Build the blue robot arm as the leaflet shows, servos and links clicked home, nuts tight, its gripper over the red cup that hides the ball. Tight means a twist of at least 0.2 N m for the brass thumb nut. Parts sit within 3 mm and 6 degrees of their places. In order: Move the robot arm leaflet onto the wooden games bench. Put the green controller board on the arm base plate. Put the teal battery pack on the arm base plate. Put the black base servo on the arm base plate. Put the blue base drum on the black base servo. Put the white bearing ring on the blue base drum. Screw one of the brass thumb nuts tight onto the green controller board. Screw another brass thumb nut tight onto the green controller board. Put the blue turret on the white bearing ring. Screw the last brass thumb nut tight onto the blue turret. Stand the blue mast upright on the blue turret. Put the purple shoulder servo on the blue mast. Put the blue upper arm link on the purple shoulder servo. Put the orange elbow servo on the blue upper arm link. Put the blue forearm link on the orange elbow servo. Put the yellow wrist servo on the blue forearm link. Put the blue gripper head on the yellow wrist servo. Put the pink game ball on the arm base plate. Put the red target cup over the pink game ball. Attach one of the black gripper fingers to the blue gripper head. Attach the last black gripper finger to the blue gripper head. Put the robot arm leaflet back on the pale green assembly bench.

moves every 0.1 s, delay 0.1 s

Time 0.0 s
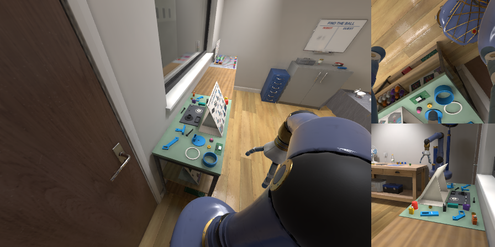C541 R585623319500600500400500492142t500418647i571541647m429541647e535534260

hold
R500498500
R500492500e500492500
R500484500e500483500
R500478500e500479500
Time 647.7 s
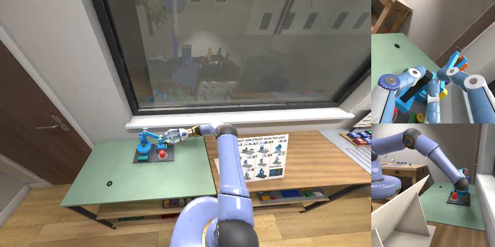C541 R467657390403505476475479594013t500478650i513508647m495504644e545601346

R499514500500500493500
R499517500500500490500
R499518500500500487500
R498517500500500485500
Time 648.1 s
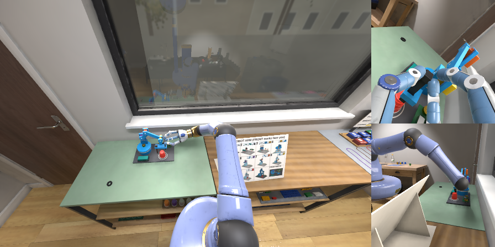C541 R467663390404516476473482594013t500478650i513508647m495504644e543600346

R498515500500500485500
R499511501501500487500
R499508500501500489500
R499504500
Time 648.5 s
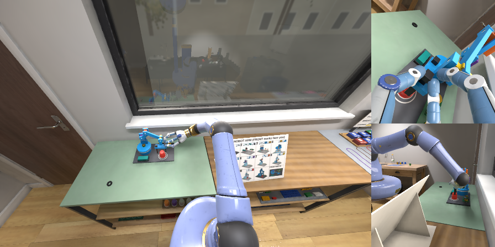C541 R466670390409535476470487594013t500478650i513508647m495504644e538596345

R500501500500500498500
hold
hold
hold
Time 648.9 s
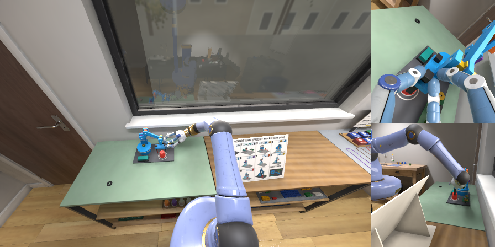C541 R466671390411538476469488594013t500478650i513508647m495504644e537595344

R500501500
R500502500
R500502500
R500502500
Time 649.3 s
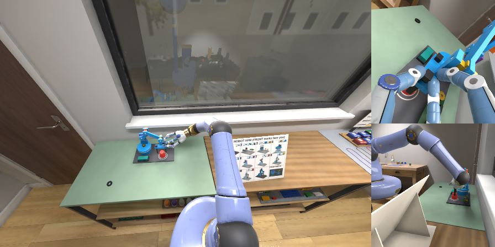C541 R466671390411538476469488594013t500478650i513508647m495504644e537595345

hold
R500501500
hold
hold
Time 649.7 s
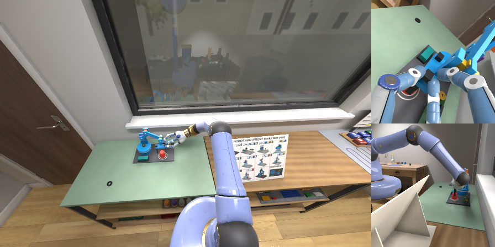C541 R466672390411538476469488594013t500478650i513508647m495504644e536596345

hold
Rt500497499m504496498
hold
Rt500497499m503495497
Rt500497499m504495497
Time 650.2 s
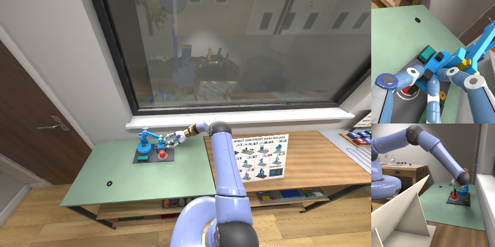C541 R466672390411538476469488594013t500475650i513508647m497502643e536596345

R500500499t500497499m504495497
Rt500497499
Rt500496499m502498498
Rt500495500m500500499
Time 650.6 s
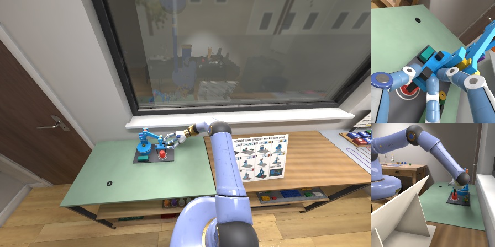C541 R466672390411538476469488594014t500471649i513508647m499499642e536596345

Rt500493501m498502500
Rm497503502
Rm496504503
Rm498501502
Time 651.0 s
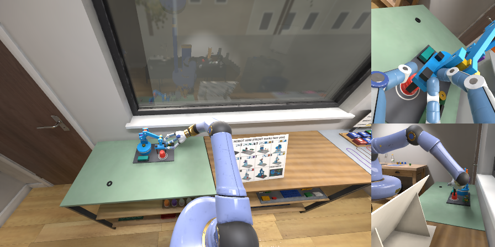C541 R466672390411538476469488594019t500464649i513508647m498501642e536596345

Rt500502499m500499500
Rt500504498
Rt500504498m502499499
R500500501
